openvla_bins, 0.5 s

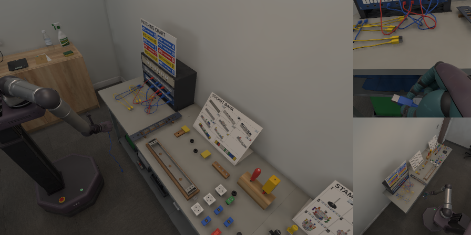R -521 56 1415, -29 9 95, 91 -27 31, 3, tips 17 33 125, 16 57 126, 7 45 65, -10 43 57, -21 41 52. Base. Camera 1842, 2 -71 -70

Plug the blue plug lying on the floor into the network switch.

127 128 128 128 128 128 0 128 128 128 128 128 128 128 128 128 128 128 128 128 128 128 128 128 128
